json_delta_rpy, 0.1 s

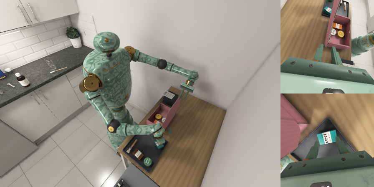R 549 -192 71, 9 15 -98, 81 -59 -1, 54. L 584 209 188, -11 -69 -71, -99 14 1, 26. Base. Camera 633 -616 1003, -34 61 -71, 87 48 -1

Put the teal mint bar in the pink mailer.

{"right": {"position": {"x": 0.8, "y": 0.4, "z": -2.3}}}
